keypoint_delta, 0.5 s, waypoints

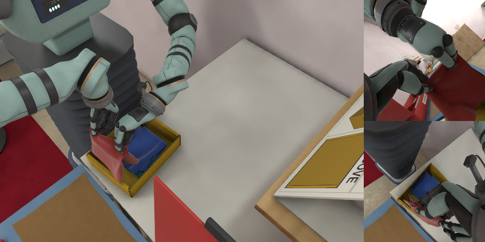R -218 609 407, -40 81 -43, 55 59 60, 0, tips 11 27 104, 18 39 105, 4 40 106. L -157 609 359, -37 81 -46, 51 59 63, 0, tips 14 -29 105, 18 -42 105, 4 -41 106. Base. Camera 780, -1 81 58, 100 1 0

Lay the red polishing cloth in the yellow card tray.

R494525489500500500495495495t503516495i499493497m500494497 L494525489498497498498497498t500483494i499511495m500505497 B500500500
